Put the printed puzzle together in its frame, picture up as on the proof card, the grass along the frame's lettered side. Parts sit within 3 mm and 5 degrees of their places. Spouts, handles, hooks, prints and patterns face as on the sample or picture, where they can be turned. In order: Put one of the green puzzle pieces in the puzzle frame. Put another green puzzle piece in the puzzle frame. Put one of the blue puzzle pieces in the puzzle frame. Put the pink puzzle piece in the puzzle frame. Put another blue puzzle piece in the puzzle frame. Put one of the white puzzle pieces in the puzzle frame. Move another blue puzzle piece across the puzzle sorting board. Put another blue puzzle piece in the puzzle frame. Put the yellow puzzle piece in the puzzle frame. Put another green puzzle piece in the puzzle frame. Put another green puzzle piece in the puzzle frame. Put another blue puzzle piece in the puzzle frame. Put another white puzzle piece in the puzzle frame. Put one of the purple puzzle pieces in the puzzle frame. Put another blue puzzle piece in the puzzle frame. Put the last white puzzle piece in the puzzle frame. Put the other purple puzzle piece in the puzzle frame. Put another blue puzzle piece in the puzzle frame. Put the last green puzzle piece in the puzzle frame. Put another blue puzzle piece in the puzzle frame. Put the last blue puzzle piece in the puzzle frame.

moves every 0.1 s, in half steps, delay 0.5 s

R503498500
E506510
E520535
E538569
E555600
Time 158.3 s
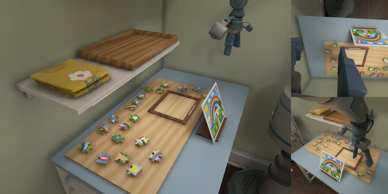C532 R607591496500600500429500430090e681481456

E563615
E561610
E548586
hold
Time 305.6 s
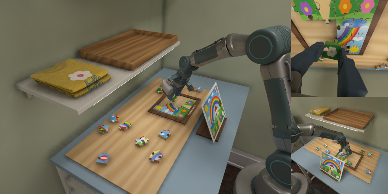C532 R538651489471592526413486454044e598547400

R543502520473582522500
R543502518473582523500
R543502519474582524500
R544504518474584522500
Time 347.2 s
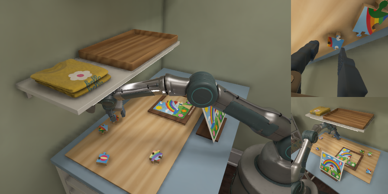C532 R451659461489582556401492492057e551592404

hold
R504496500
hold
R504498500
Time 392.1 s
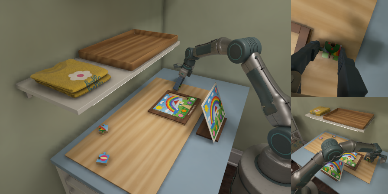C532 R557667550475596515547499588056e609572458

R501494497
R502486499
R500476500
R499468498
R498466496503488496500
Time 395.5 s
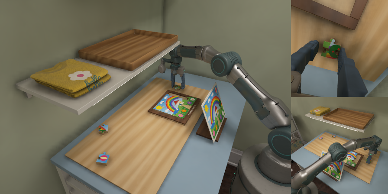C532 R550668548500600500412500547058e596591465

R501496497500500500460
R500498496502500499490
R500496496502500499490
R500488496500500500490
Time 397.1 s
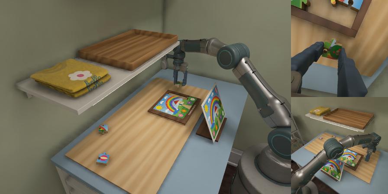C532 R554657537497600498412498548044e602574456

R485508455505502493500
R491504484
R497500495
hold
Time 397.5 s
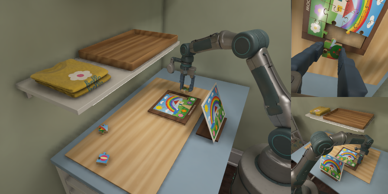C532 R559658516496600498414498551044e607558442

hold
hold
R501506497502500499500
R501514497
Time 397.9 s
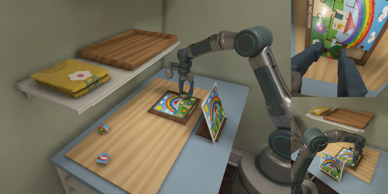C532 R557660510500600500414500552044e605556438

R499512498
R500504500
R499500498
hold
R501498497
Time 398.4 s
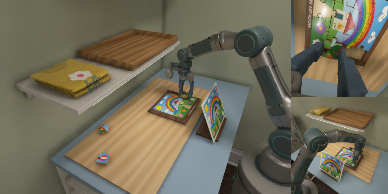C532 R557661510500600501414500552044e605556438

R502498496
R503498498
hold
hold
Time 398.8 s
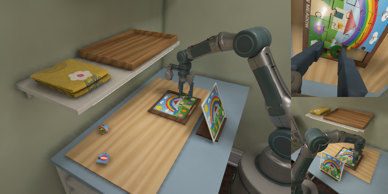C532 R556662510500600501414500552044e605557439

R500498500
R497498499
hold
R498502497
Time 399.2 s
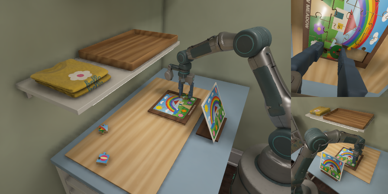C532 R557663510500600501414500552044e605557439

R501506497
hold
hold
hold
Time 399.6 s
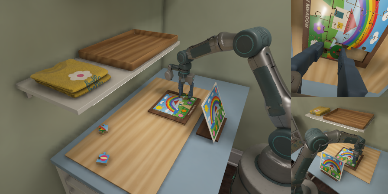C532 R556663511500600500414500551044e604557439

hold
hold
R501498497500500500513
hold
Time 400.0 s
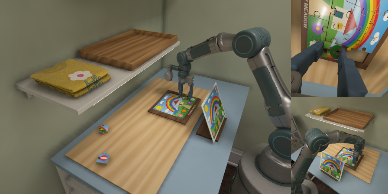C532 R556664510500600501414500552044e604557439

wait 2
R501490497
R499480498
R493472488503490501500
R485474467507470503500
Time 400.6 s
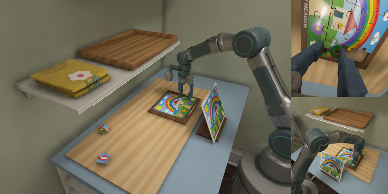C532 R556664510500600501414500552058e604557439

R471478445510448501500
R453482434513428498500
R438488433515418495500
R432492436515416493500
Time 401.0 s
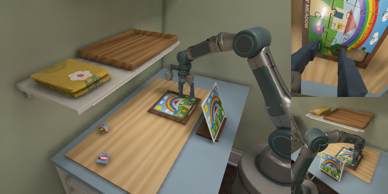C532 R556661510500600501413499550057e605556438

R429496441516416489500
R427500446516416486500
R425502448517416482500
R424502450516418479500
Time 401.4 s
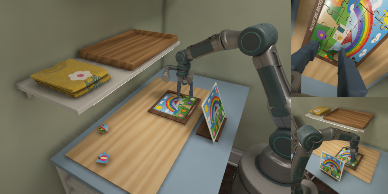C532 R547658498499600509400498505057e604551428

R424504452516418477500
R423506454515418475500
R421506455513418472500
R420508455513420470500
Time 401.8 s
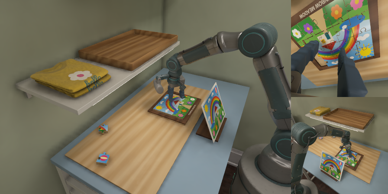C532 R531658487500598521416511447057e597551420

R417508456510422469500
R417506456509422467500
R415506458508422465500
R415506456505422464500
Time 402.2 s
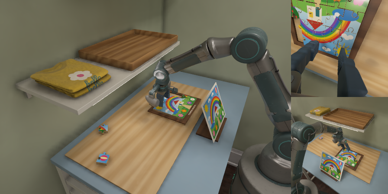C532 R515659477503595532464531412057e587555415

R416506455502422464500
R415504453501424464500
R412502452499424465500
R412500450495424466500
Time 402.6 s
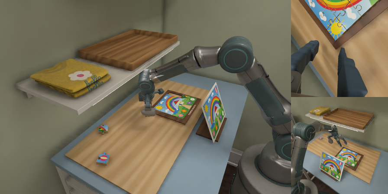C532 R497661468505591541525539411057e575563410

R415498449492426469500
R419496449491428472500
R422492449488432479500
R429488451485438486500
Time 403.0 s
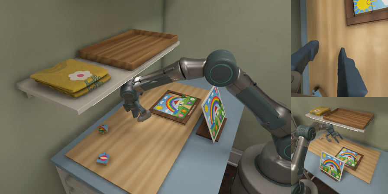C532 R481662459506590544571527435057e562575406

R445488458483450493500
R465488471484468499500
R483490485488484501500
hold
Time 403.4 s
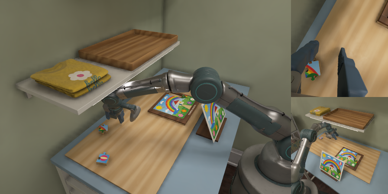C532 R463663449504591541598505480057e552590403

hold
hold
hold
hold
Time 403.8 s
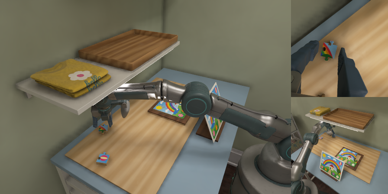C532 R452661441497595531599500510057e547601403

R506496501
R508496501
hold
R506496501
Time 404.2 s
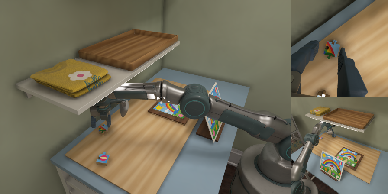C532 R451661441497596529599500511057e547601403

hold
hold
R504508500
R504518500
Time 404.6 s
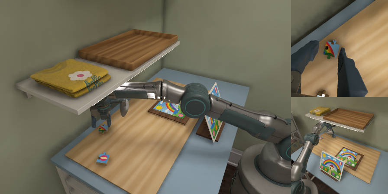C532 R452660441497596529599500511057e547600403

R504526498
R504524498
R504518498
R504510500
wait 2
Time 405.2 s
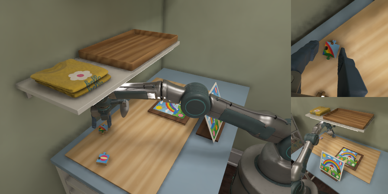C532 R452663441497596529599500511057e547600404

R504498498
R504498498
R504498498500500500460
R504496500500500500460
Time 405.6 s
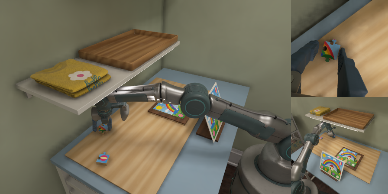C532 R452667441497596529599500511057e547600403

R504496500500500500460
R504496500500500500460
R504496498500500500490
R504496498500500500490
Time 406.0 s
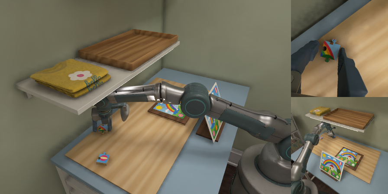C532 R452667441497596529599500511057e547600403

R504494500500500502490
R506488501
R506478501
R506466501
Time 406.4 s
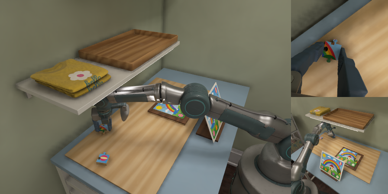C532 R452667441497596529599500511044e547601403

R506462503502502500500
R511472509510512503500
R518488516519526506500
R532492525523540514500
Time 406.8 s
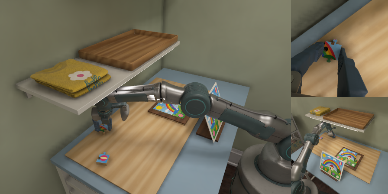C532 R452665441496596529599500511044e548599403

R543494533522552520500
R549492541518560529500
R551494541514564532500
R554490539512566536500
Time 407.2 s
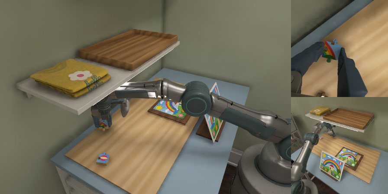C532 R453661443497593535600502502044e549596402

R554488539510568540500
R556488539506568542500
R557490540503568545500
R557488540500568547500
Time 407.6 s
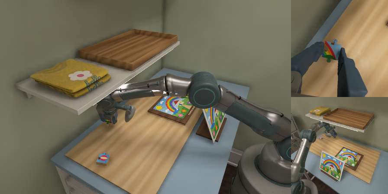C532 R462660451498587549591522464044e555583401

R560488540498570549500
R562486539497572551500
R564486543496572550500
R564486541492574551500
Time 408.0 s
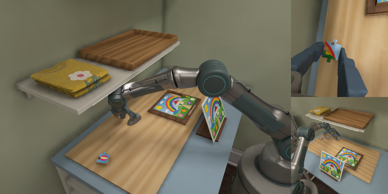C532 R472659458498584554560545433044e563573403

R563488541489574552500
R563488541488574550500
R563488541486574550500
R564488540486574549500
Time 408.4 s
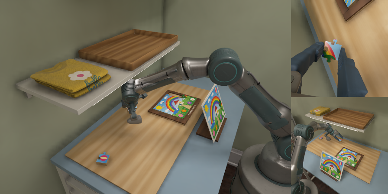C532 R484657466495583555502555417044e572564406

R563488539484574547500
R562488540481574546500
R563490540480576545500
R563490540478576543500
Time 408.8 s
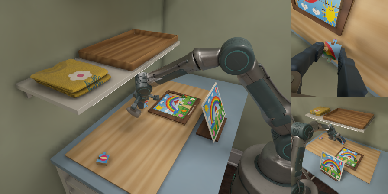C532 R498655476492585551435534432044e582557410

R562490541477578542500
R561492540475578540500
R561494540476578539500
R561496541475578536500
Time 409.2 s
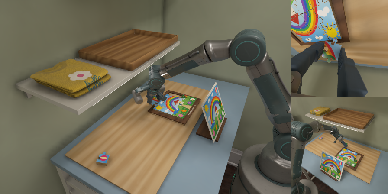C532 R509653483488588546405504469044e591551413

R561496542474578534500
R559498542472580533500
R559500542471580531500
R558502543471580528500
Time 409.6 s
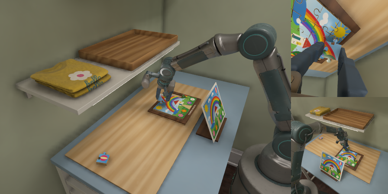C532 R521652492485591538407474526044e600548417

R558504543473580526500
R557506544472582525500
R555510543471582524500
R552514545472580520500
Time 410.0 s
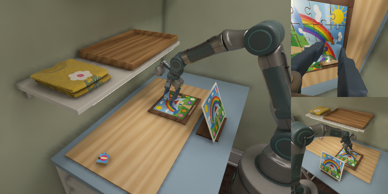C532 R535652502480594528452466581044e606547422

R547518543473574516500
R535520533480554511500
R519516520490532506500
R506508508496514502500
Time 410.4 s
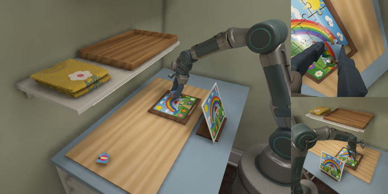C532 R546653510477595522504479598044e611548428

hold
R501496497
R501496497500500500500
R501498497
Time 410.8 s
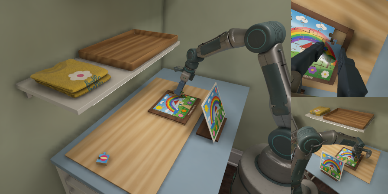C532 R554658518475596516551499586044e612551435

R501504497
R500508496501502502500
R500506496
R501502497
hold
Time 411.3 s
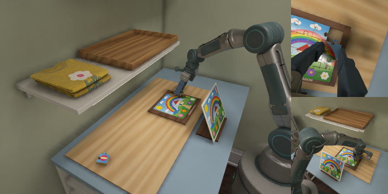C532 R554658519475596516553499585044e612552436

hold
hold
hold
hold
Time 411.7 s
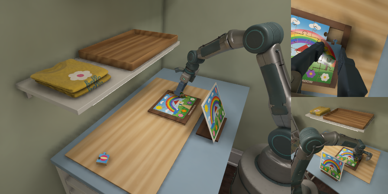C532 R554660518475595516554500584044e612552436

R497496495
hold
hold
R499498498
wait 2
R502498499
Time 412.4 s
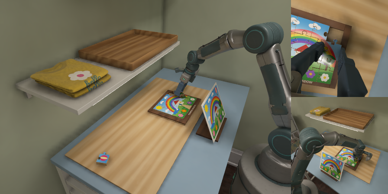C532 R554660518475595516554500584044e612552436

R502500499
R502502499
R503504498
hold
R500498500
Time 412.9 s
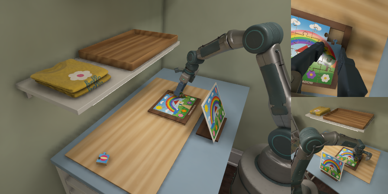C532 R554660518475595516554500584044e612552436

R497496499
R496498498
R500498496
R501498494
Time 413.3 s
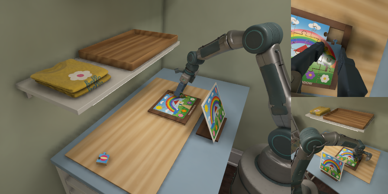C532 R554661518475595516554500584044e612552436

hold
R503498498
hold
R503498501
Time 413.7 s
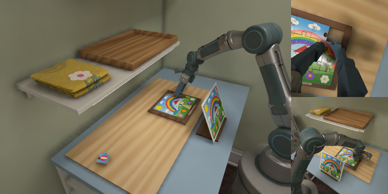C532 R554661518475595516554500584044e611552436

R500500500
R499506498
R498506497
hold
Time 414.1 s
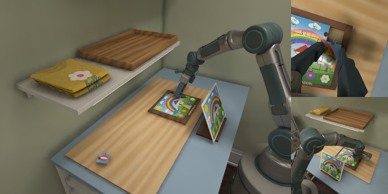C532 R554661518475595516554500584044e612552436

hold
hold
R501498497500500500513
hold
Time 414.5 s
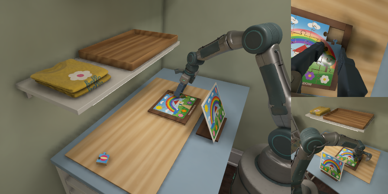C532 R554663518475595516554500584044e611553437

hold
hold
R502492499
R500480500
R496470493502492499500
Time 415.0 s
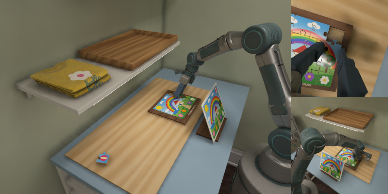C532 R554663518475595516554500584052e611553437

R483472477506474494500
R470478458512454488500
R455482440519434484500
R447484426521420481500
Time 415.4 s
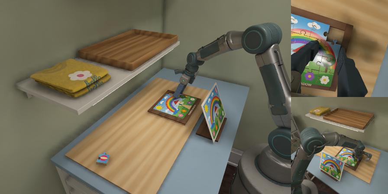C532 R554661519475595516553500585057e612552436

R444488421522414480500
R445492421521414481500
R446496422518414480500
R446496423518414480500
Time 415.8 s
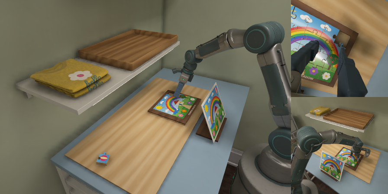C532 R547657509478596517518487598057e610550431

R445498423518414480500
R444498421516416479500
R445500421514416478500
R445502423514414479500
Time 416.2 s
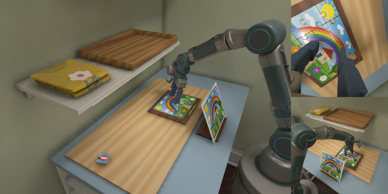C532 R536656495481596518463476590057e606548423

R446504423515414478500
R444504423513414478500
R445502422512414477500
R447504422511414478500
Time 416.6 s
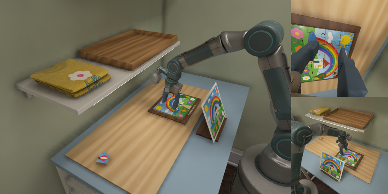C532 R523656477485597520411478540057e601547416

R445504421511414477500
R444506421511414476500
R445504422510414476500
R446506421508414476500
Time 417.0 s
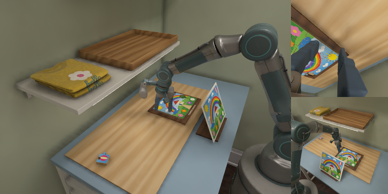C532 R513657463489597521401492486057e594549410

R446504422507414476500
R445504421506414474500
R445504422505414473500
R446504422505414474500
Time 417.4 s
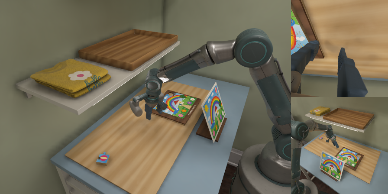C532 R499659445493597524434513426057e586552404

R445504421504414473500
R444502419505414474500
R445502421503414472500
R445500421502414471500
